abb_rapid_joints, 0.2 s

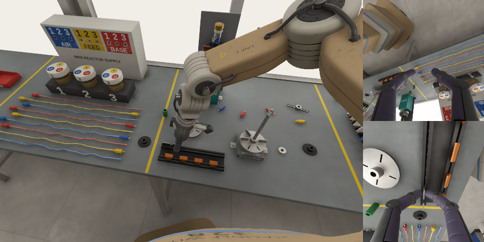R joints 97 8 -121 92 -49 1 18, 400 -79 36, 8 17 -98, -91 40 0, 5, tips 0 -11 146, 0 10 147. L joints 141 60 -116 129 -75 25 25, 337 310 269, 18 -18 -97, 71 70 0, 33, tips 0 25 146, 0 -25 147. Torso joints 525. Base. Head -14 52. Camera 93 -16 567, 60 -15 -79, -24 -97 0
T_ROB_R: MoveAbsJ [96.9,8.3,-121.0,92.1,-49.3,1.5,17.9], vmax, fine, tool0;
T_ROB_R: g_MoveTo 4.9;
T_ROB_R: Set_thumb [0.0,-11.1,145.8];
T_ROB_R: Set_index [0.0,10.3,146.9];
T_ROB_L: MoveAbsJ [141.5,59.9,-115.8,128.9,-74.8,24.6,25.2], vmax, fine, tool0;
T_ROB_L: g_MoveTo 33.4;
T_ROB_L: Set_thumb [0.0,25.2,146.1];
T_ROB_L: Set_index [0.0,-24.8,146.8];
Set_torso [525.2];
Set_base [0.0,0.0,0.0];
Set_head [-14.0,51.9];

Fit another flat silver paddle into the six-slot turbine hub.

T_ROB_R: g_MoveTo 0.0;
T_ROB_R: Set_thumb [0.0,-7.5,145.8];
T_ROB_R: Set_index [0.0,4.3,146.4];
T_ROB_L: g_MoveTo 33.9;
T_ROB_L: Set_thumb [0.0,25.4,146.2];
T_ROB_L: Set_index [0.0,-25.2,147.0];
Set_head [-14.1,51.8];
